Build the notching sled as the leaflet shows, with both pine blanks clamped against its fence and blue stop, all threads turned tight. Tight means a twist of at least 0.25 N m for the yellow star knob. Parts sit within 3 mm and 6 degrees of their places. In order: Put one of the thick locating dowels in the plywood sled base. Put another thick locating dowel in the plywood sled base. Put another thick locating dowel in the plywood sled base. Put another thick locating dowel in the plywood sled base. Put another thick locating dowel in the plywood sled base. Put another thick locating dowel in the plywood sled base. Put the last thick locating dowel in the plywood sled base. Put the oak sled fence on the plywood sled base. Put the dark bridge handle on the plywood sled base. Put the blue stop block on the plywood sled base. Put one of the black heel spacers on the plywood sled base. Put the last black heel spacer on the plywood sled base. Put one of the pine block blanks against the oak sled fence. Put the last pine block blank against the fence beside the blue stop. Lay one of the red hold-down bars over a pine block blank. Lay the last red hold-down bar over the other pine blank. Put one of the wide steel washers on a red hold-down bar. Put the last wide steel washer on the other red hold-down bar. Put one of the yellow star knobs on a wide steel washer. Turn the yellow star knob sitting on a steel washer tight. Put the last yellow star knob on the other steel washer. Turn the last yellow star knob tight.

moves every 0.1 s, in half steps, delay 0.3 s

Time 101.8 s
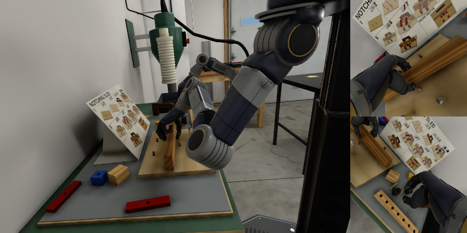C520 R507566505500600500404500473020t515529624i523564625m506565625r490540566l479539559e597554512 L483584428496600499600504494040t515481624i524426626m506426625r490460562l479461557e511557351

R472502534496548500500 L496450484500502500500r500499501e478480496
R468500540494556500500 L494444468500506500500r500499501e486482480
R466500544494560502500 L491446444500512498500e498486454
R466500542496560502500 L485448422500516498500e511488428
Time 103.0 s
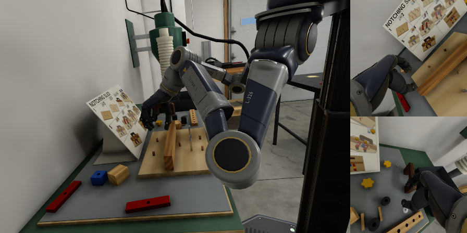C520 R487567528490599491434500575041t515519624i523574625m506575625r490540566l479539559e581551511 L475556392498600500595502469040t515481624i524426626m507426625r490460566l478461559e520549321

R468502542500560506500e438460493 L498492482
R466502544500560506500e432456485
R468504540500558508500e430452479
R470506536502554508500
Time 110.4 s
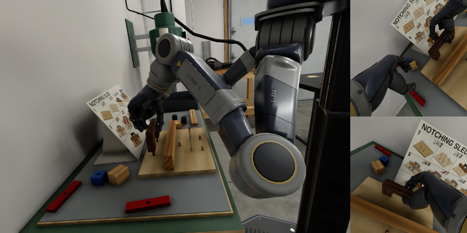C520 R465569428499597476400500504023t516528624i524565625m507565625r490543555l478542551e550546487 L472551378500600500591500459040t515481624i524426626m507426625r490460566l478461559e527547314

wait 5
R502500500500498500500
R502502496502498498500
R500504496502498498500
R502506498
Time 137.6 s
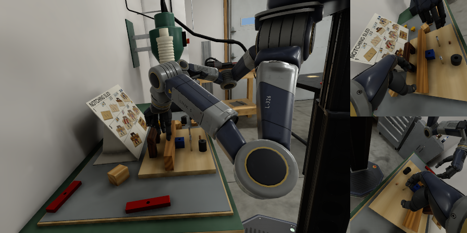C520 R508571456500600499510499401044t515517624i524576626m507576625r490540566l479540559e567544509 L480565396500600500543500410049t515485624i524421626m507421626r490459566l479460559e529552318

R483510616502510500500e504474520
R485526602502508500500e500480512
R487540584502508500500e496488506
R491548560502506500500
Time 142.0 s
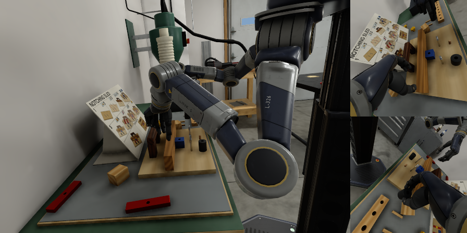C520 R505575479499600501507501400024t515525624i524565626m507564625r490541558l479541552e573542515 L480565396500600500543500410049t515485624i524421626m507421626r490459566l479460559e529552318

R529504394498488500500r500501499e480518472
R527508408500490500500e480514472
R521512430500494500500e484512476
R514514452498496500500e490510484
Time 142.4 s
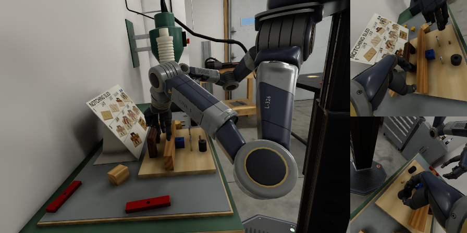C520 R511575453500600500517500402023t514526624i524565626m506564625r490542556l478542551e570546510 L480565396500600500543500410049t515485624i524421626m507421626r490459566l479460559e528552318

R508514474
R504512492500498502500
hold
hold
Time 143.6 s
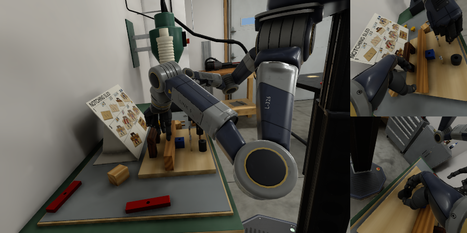C520 R515580439500600500522500403023t514526624i524565626m506564624r490543556l478542551e567549504 L480565396500600500543500410049t515485624i524421626m507421626r490459566l479460559e528552318

hold
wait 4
R502502500
R502506500498500498500
R502508500498500496500
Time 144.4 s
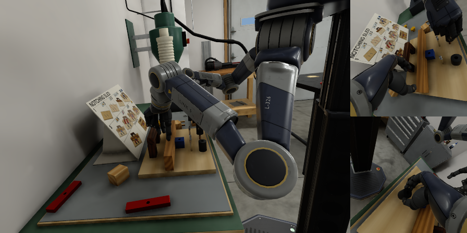C520 R515580439500600500522500403023t514525624i524564625m507563624r490543556l478542551e567549504 L480565396500600500543500410049t515485624i524421626m507421626r490459566l479460559e528552318

R502506500
R502506500
R502506500
R502506500
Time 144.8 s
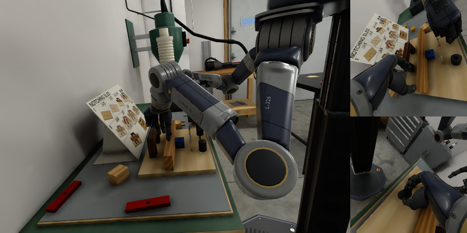C520 R515581439501600500522499403023t514525624i524564625m507563624r490543556l478542551e567550504 L480565396500600500543500410049t515485624i524421626m507421626r490459566l479460559e528552318

R502508500
R502510502
R502510502
R502510500
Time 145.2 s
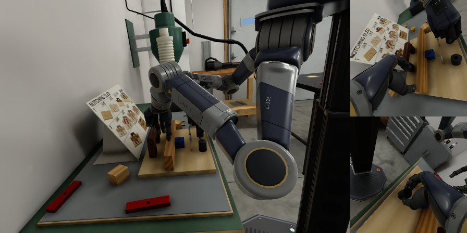C520 R515583439502600499522499403023t514525624i524564625m507563624r490543556l478542551e567550503 L480565396500600500543500410049t515485624i524421626m507421626r490459566l479460559e528552318

R502510500
R502508500
R502504500i499492498m499498500
hold
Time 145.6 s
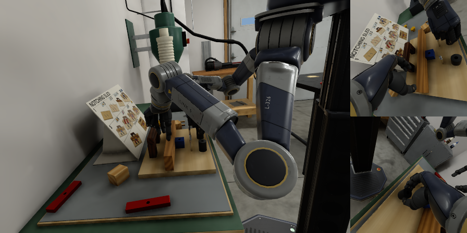C520 R515585439502600500523499403023t514525624i524564625m507563624r490543556l478542551e568551503 L480565396500600500543500410049t515485624i524421626m507421626r490459566l479460559e528552318

hold
hold
Rt502509498i499493498
Rt501503500i500498500m500499500
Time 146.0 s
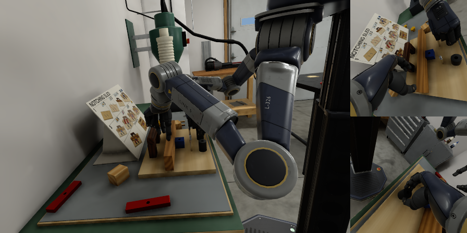C520 R515586439501600500522499403023t515526624i524564626m506564625r490543556l478542551e568552502 L480565396500600500543500410049t515485624i524421626m507421626r490459566l479460559e528552318

Rt500499500i500501500m500501500
Rt500498500i500502500m500502500
Rt500497500i500503500m500504500
Rt500496500i500504500m500505500
Rt500493500i500509500m500509500r500500503l501498502
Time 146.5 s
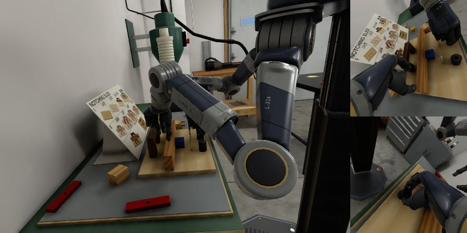C520 R515586439501600499522499403025t515525624i524565626m506564625r490543556l478542551e568552502 L480565396500600500543500410049t515485624i524421626m507421626r490459566l479460559e528552318

Rt500496500r500499503l500499503
Rr500498507l501498506
Rr500499504l500499505
Rl500499502 L500498500t500504500i500496500m500496500
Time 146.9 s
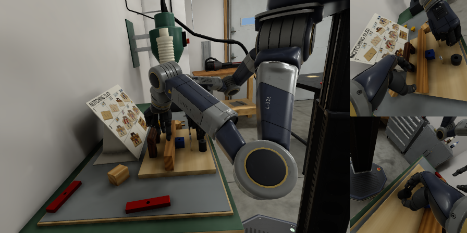C520 R515586439501600499522499403035t515520624i524571626m506570625r490542556l478541551e568552502 L480565396500600500543500410049t515485624i524421626m507421626r490459566l479460559e528552318

R504492500r500500502l500500502 L492502498500506500500t500510500i500490500m500490500
R504484500 L482506496500514500500
R500472502500502500500r500500502 L462512490500526500500
R500460502500506500500i499499499r500500502l501500501 L444520485500538500500
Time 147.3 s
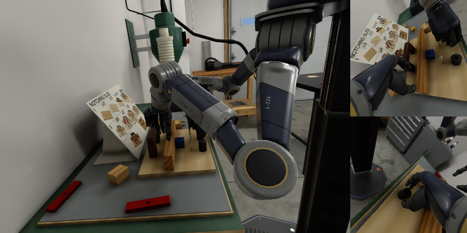C520 R515586439501600500522499403042t514518624i524576626m506575625r490541562l478539557e568552502 L480565396500600500543500410050t515486624i524421626m507420626r490459566l479460559e528552318

R498450506500514500500 L428524481500550500500
R492444514500524500500l500500501 L418528477500558502500
R488448520500538500500r500499501e510488518 L414528477500558502500
R484454524500548500500e518492520 L414528479500556502500
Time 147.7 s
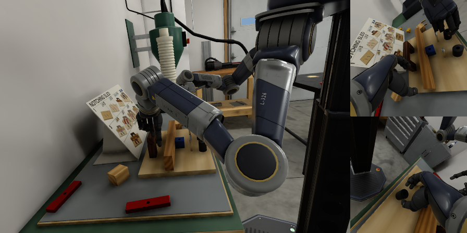C520 R515579439501600500519499402042t515518624i524575625m506575625r490541565l479539559e567550504 L469569393501600499519499402069t515495625i524412626m507411626r490459566l479460559e519546319

R482464528500552502500 L424526481500552502500
R480472530500552502500 L432526481500548502500
R476482534500552500500 L442526483500540502500
R470490540500556500500 L454526488500532502500
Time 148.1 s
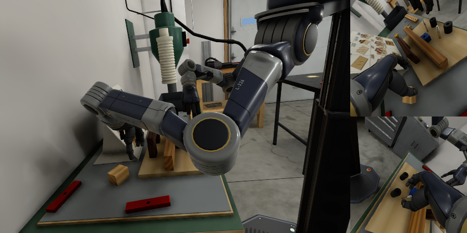C520 R512569443501600499493499400042t515518624i523575625m506575625r490540566l478539559e569548507 L452575389501600499480499402069t515495624i524412626m507411626r490459566l479460559e507538325

R466496546500560500500 L470524490500522502500
R466498548500562500500e518504506 L486516494500510500500
R464498546502562502500 L496510496498504500500
R464498546502560502500
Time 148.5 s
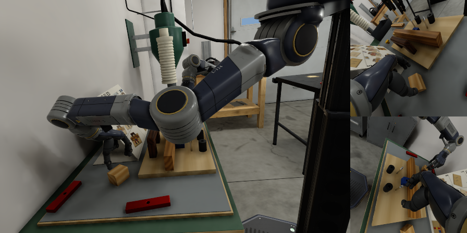C520 R505565450501600499453499412042t515518624i523575625m506575625r490540566l478539560e574549509 L438581386500600500451500413069t515495624i524412626m507411626r490459566l479460559e494528340

R468498542500556500500
R472500538500550500500
R478500528502538500500
R486498520502524502500
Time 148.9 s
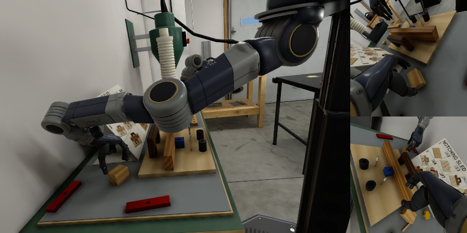C520 R497565461500600499417500444042t515518624i523575625m506575625r490540566l478539560e577551509 L436584385500600500446500416069t515495624i524412626m507411626r490459566l479460559e491526345

R494498512502514502500 L504498500
hold
hold
hold
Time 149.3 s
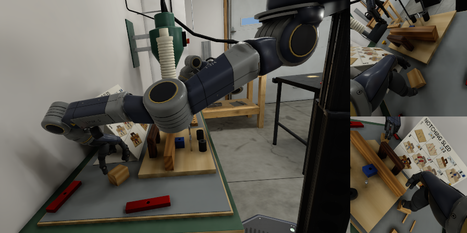C520 R491565468500600500404500470042t515518624i523575625m506575625r490540566l478539560e576551508 L436584385500600500446500416069t515495624i524412626m507411626r490459566l479460559e491526345

hold
hold
L504498502
hold
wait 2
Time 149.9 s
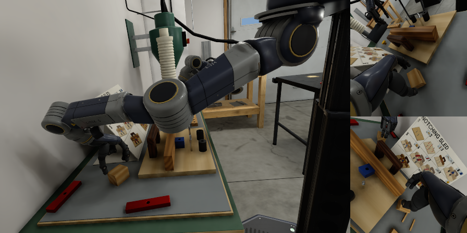C520 R491565468500600500404500473042t515518624i523575625m506575625r490540566l478539560e576551508 L436584385500600500446500416069t515495624i524412626m507411626r490459566l479460559e491526345

L504502500
L504508500500500502500
L504520500
L504528500t500497500i500503500m500503500
L504524502t501496500i500501500m500502499
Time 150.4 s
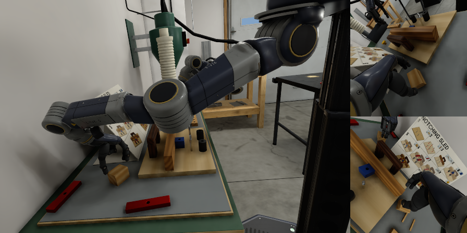C520 R491565468500600500404500473042t515518624i523575625m506575625r490540566l478539560e576551508 L436584385500600500446500416069t515495624i524412626m507411626r490459566l479460559e491526345

L504516502t500497500i500502500m500503500
Lt500496500i500504500m500505500
L504500500t500496500
Lt500496500i500505500m500505500
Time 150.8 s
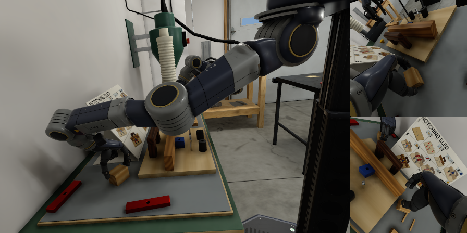C520 R491565468500600500404500473042t515518624i523575625m506575625r490540566l478539560e576551508 L436590385500600500446500416064t515493624i524413626m507414625r490459566l479460559e492528346

Lt500496500i500505500m500505500
Lt500496500i500505500m500505500
Lt500501500i500501500m499500500
Lt500495500i500502500m500502499
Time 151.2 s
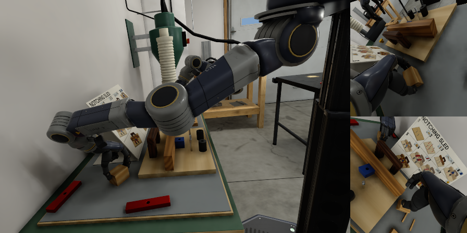C520 R491565468500600500404500473042t515518624i523575625m506575625r490540566l478539560e576551508 L436591385500600500446500416056t515489624i524417626m507418625r490459566l479460559e492529346

Lt501488499i499504500m500505499r500500497l500500498
Lt501484498i499506499m500507498
L504496500l500500497
L504490500t501485498i500508499m500509498r500500497
L508480502t500485498l501499498
L522462504502496500500r500500497l501499498e512502462
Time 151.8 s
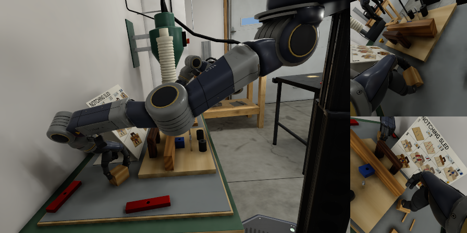C520 R491565468500600500404500473042t515518624i523575625m506575625r490540566l478539560e576551508 L436590385500600500446500416052t515487624i523420625m506420625r490459563l479460557e492529346

L540448506502490500500r500500497l500499498e525512440
L558440509500486500500e537520434
L572434513500484500500r499499497l500500498e541522438
L584430519500482500500e545522442
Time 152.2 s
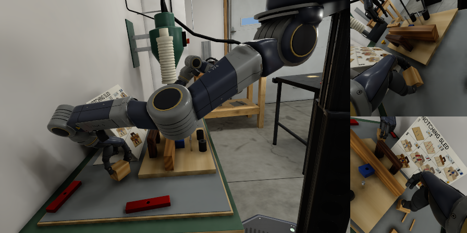C520 R491565468500600500404500473042t515518624i523575625m506575625r490540566l478539560e576551508 L440583386499600500449500414052t515488624i524420625m507420625r491459560l479459554e495530338

L594424521500478498500l500499498e546522448
L604428525502476498500e544522456
L608436529502476498500t501485498r500499499
R502498500 L612454535500476498500
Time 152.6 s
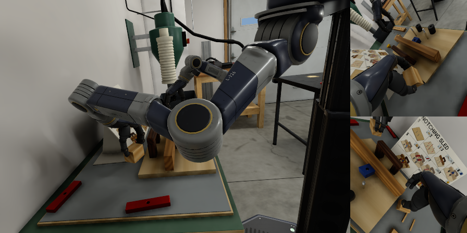C520 R491565468500600500404500473042t515518624i523575625m506575625r490540566l478539560e576551508 L455570389499600500460499408052t515488624i524420625m507420625r490459557l479459552e503534327

L614472543500476500500
L604500547500476498500e536534496
L584528547500478498500e534538504
L556556545502482498500e538546512
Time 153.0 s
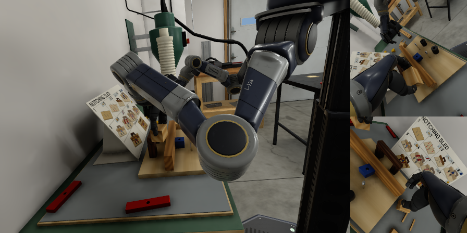C520 R491565468500600500404500473042t515518624i523575625m506575625r490540566l478539560e576551508 L479558396499600500478500402052t515488624i524420625m507420625r490458556l478458551e513540319

L526580540502486500500
L506586532500492500500
L498580522
L496560512
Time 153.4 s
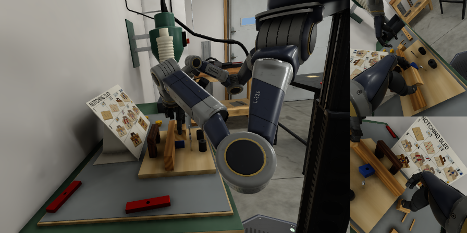C520 R491565468500600500404500473042t515518624i523575625m506575625r490540566l478539560e576551508 L495567406500600500494500400052t515488624i524420625m507420625r490458556l478458551e522548319

L500534506
L502514502
hold
hold
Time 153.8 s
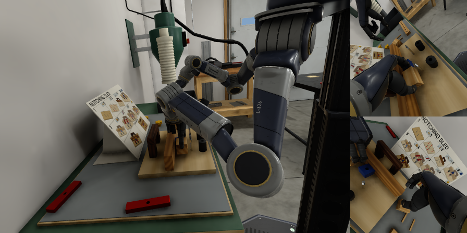C520 R491565468500600500404500473042t515518624i523575625m506575625r490540566l478539560e576551508 L494583410500600500496500400052t515488624i524420625m507420625r490458556l478458551e529556323

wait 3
L500498498
Lt502485499m499508499r500499500
hold
hold
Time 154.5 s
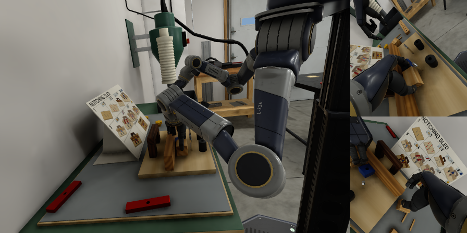C520 R491565468500600500404500473042t515518624i523575625m506575625r490540566l478539560e576551508 L494584410500600500496500400052t515488624i524420625m507420625r490458556l478458551e530557324

hold
hold
hold
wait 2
L502500500
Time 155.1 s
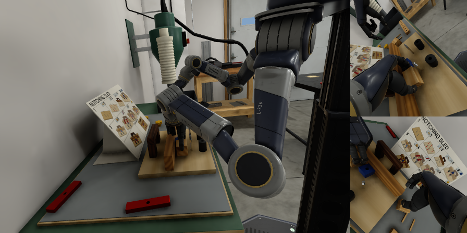C520 R491565468500600500404500473042t515518624i523575625m506575625r490540566l478539560e576551508 L494584410500600500496500400052t516488625i524420625m506421625r490457556l478458551e530557324

L500502498500500502500
L496506498
L494506498500500504500t500484498
L494506498
L496504498
L500504500
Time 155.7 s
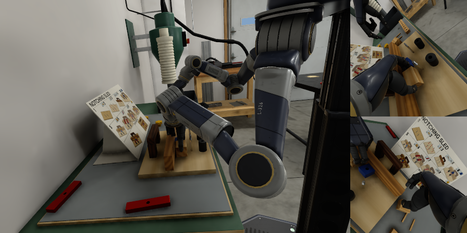C520 R491565468500600500404500473042t515518624i523575625m506575625r490540566l478539560e576551508 L493585410499600500496500400052t516488625i524420625m506421625r490457556l478458551e530557324

L502502500
hold
hold
L502500500t500487499i499507500m500507499
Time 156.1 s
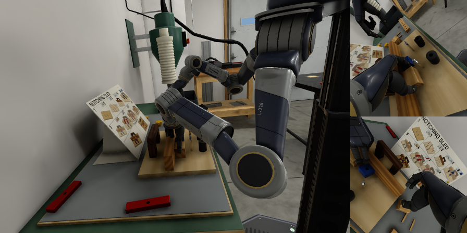C520 R491565468500600500404500473042t515518624i523575625m506575625r490540566l478539560e576551508 L492586410498600500496500400052t515488625i524420625m506421625r490457556l478458551e530558324

Lt500494500i500503500m500503500
Lt500501500i500499500m500499500
Lt500502500i500498500m500498500
Lt500503500i500497500m500497500
Lt500504500i500496500m500496500
Li500495500m500495500r500501502l500502502
Lt500502500r500502506l501502503
Lr500501505l501502506
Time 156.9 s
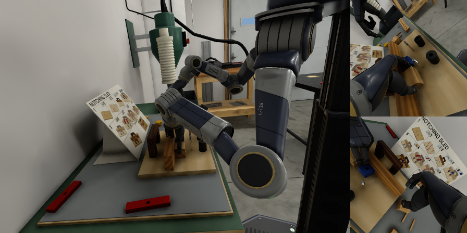C520 R491565468500600500404500473042t515518624i523575625m506575625r490540566l478539560e576551508 L492586410498600500496500400058t515491625i524418626m506418626r490457556l478458551e530558324

L502498498502500502500r500501503
L502496498508500502500t500499500r500500502
L502494496516502500500r500500502l500500502
L502494496522500498500r500500502l500500502e538512494
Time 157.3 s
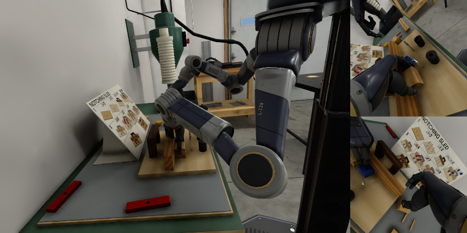C520 R491565468500600500404500473042t515518624i523575625m506575625r490540566l478539560e576551508 L492586410497600500496500400065t515493625i524414626m506414626r490459561l479461556e530558324

L502494500522500498500r500500502
L502494506518500498500r500500502
L502498512512500500500
L500500520r500501501
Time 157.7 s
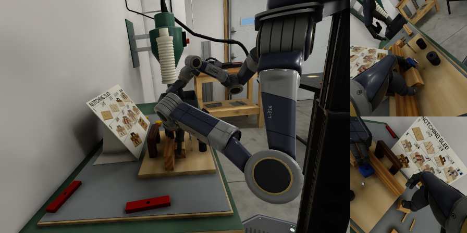C520 R491565468500600500404500473042t515518624i523575625m506575625r490540566l478539560e576551508 L492585410497599513496513401064t515493625i524414626m506414626r490459564l479461559e537560323

L500500520r500501501
L502500514
L502500508
L502500506
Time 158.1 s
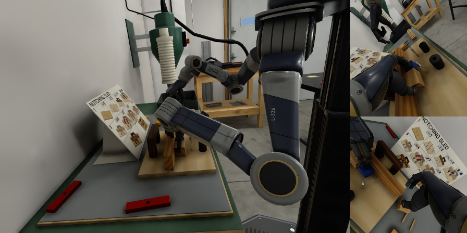C520 R491565468500600500404500473042t515518624i523575625m506575625r490540566l478539560e576551508 L491585414498598520496520402064t515493625i524414626m506414626r490459566l479461559e540562324

hold
L502498500
hold
hold
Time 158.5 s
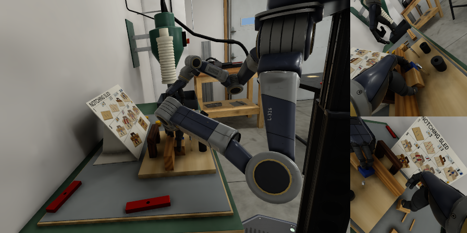C520 R491565468500600500404500473042t515518624i523575625m506575625r490540566l478539560e576551508 L491585415498598520496520402064t515493625i524414626m506414626r490460566l479461559e538562325

R506490508 L502496500
R512480520 L502490498
R520464538 L502478500
R527448554e514474530 L502466506500498500500
R533432568e516464538 L504458522498496500500
R537424578498500498500 L502456542496494500500t500502500i500498500m500498500
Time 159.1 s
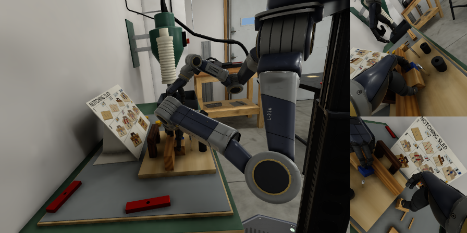C520 R492563470499600500404500473042t515518624i523575625m506575625r490540566l478539560e577550509 L491584415498598520496520402064t515493625i524414626m506414626r490460566l479461559e538562325

R539420584 L499462568494490498500
R537422582 L497474590492484498500t500502500
R533430572 L497486608492482500500e409472569
R529442560 L499494616492482500500
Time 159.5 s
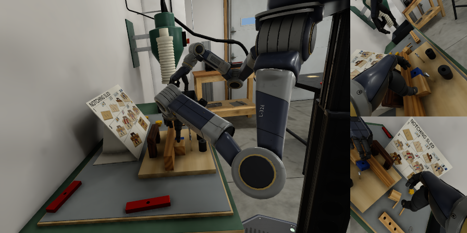C520 R498549485500600500404500473042t515518624i523575625m506575625r490540566l478539560e580544516 L491575420497598519499519402065t515493625i524413626m506413626r490460566l479461559e529559326

R522458540 L497498618492482498500
R514474524 L497500618494482498500
R506488510 L497502616494482500500
L497506612492482498500e465460612
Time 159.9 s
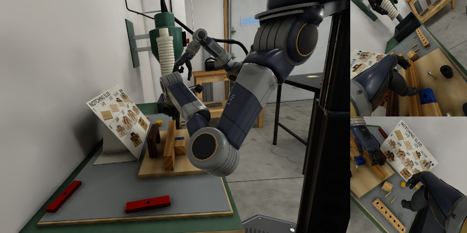C520 R505533501500600499404500473042t515518624i523575625m506575625r490540566l478539560e584535523 L490572443497599511511511401068t515495625i524412626m506412626r490460566l479461559e510553342

L497520602494484498500e481464602
R502498496 L497534586494486500500
L497542560496488500500
L498542536498490500500
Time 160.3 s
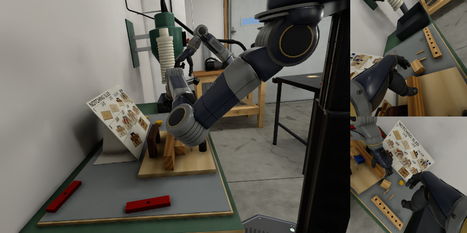C520 R507530505500600499404500473042t515518624i523575625m506575625r490540566l478539560e584533524 L489572469499600504525504403068t515495625i524412626m506412626r490460566l479461559e499545367

L496534516500494500500
L498522504
L500510498
L500502496500500500500
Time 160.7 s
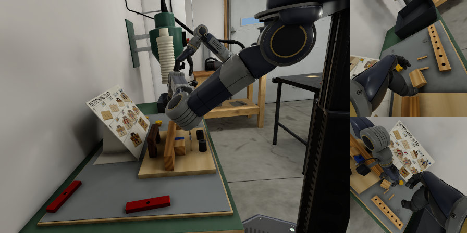C520 R507530505500600499404500473042t515518624i523575625m506575625r490540566l478539560e584533524 L489581484500600500533500406068t515495625i524412626m506412626r490460566l479461559e500542382

hold
hold
hold
hold
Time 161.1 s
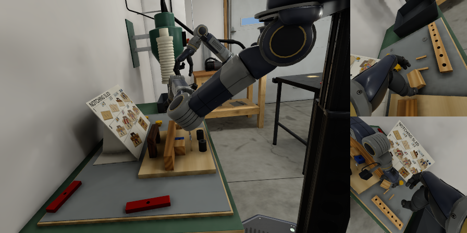C520 R507530505500600499404500473042t515518624i523575625m506575625r490540566l478539560e584533524 L489584485500600500534500406068t515495625i524412626m506412626r490460566l479461559e501543383

L500500494
R500498494
hold
hold
hold
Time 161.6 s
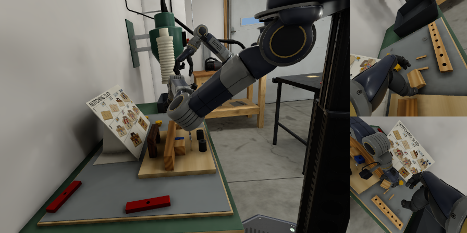C520 R507530505500600499404500473042t515518624i523575625m506575625r490540566l478539560e584533524 L488584485500600500534500406068t515495625i524412626m506412626r490460566l479461559e501543382

L500502496
L500510496
L500520494500502500500
L502526496t500497500i500503500m500503500
L502524496i500501500m500502500
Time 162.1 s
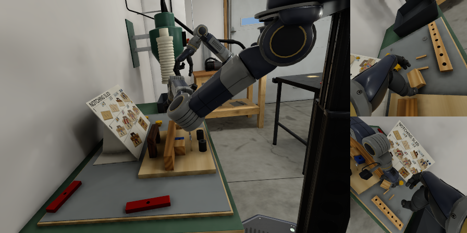C520 R507530505500600499404500473042t515518624i523575625m506575625r490540566l478539560e584533524 L488584485500600500534500406068t515495625i524412626m506412626r490460566l479461559e501543382

L502516498t500498500i500502500m500503500
L500508498t500496500i500504500m500505500
Lm500505500
Li500504500m500505500
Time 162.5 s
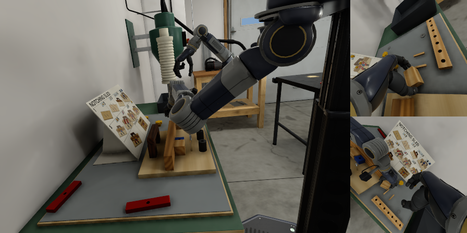C520 R507530504500600499404500473042t515518624i523575625m506575625r490540566l478539560e584533524 L488590484500600500533500406064t515492625i524413626m506414626r490460566l479461559e502545381

L502498496t500496500i500505500m500506500
hold
Lt500501500i500505500m500500499
Lt500497500i500501500m500502499
